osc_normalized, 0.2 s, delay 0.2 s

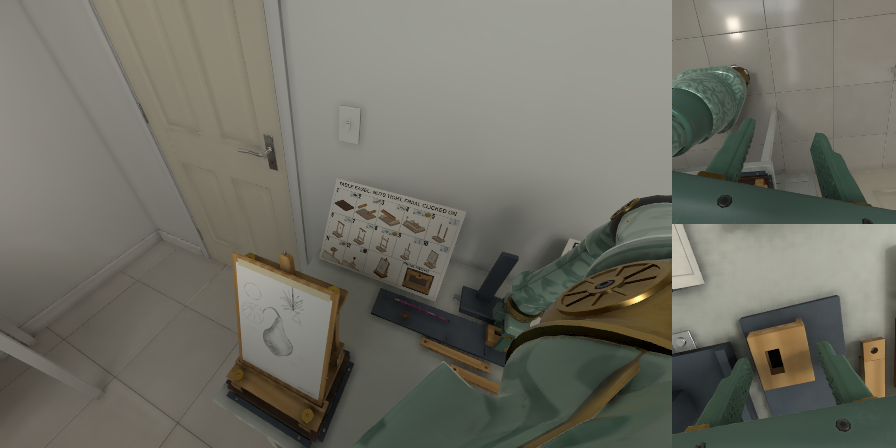R 124 -616 42, -1 1 -100, -50 86 1, 62. L 354 401 369, -1 0 -100, 98 18 -1, 54. Base. Head -35 42. Camera 97 -48 767, 61 -43 -67, -57 -82 0

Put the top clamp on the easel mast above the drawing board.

[0.002, 0.002, 0.000, -0.005, -0.009, 0.000, -0.14, 0.000, 0.000, 0.000, 0.000, 0.000, 0.000, 0.01, 0.000, 0.000, 0.000, 0.000, 0.000]
